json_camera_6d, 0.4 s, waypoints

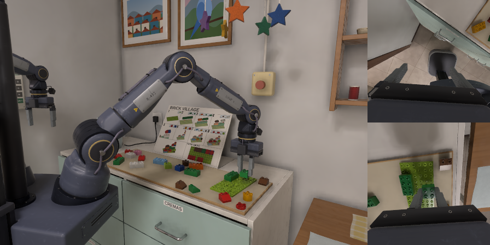R 236 188 904, 0 99 16, 77 10 -63, 30. L -647 5 1077, -1 99 17, 98 4 -21, 110. Base. Camera 400, 0 -99 -17
{"right": {"position": [0.236, 0.188, 0.904], "rotation": [0.636, -0.121, 0.762, 0.772, 0.105, -0.627], "gripper": 0.030}, "left": {"position": [-0.647, 0.005, 1.077], "rotation": [0.209, -0.161, 0.965, 0.978, 0.041, -0.205], "gripper": 0.110}, "base": [0.000, 0.000, 0.000]}

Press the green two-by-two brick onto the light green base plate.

{"right": {"position": [0.226, 0.173, 0.979], "rotation": [0.661, -0.125, 0.740, 0.751, 0.115, -0.651], "gripper": 0.000}, "left": {"position": [-0.647, 0.005, 1.077], "rotation": [0.209, -0.162, 0.964, 0.978, 0.040, -0.206], "gripper": 0.110}, "base": [0.000, 0.000, 0.000]}
